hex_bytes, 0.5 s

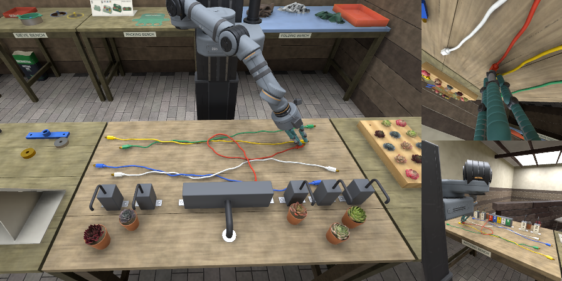R 397 687 652, 58 81 -4, -81 58 3, 25. Base. Camera 719, 0 72 69, 100 0 0

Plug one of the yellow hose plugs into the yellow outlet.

7958427A27E47C57F5CEB800800800
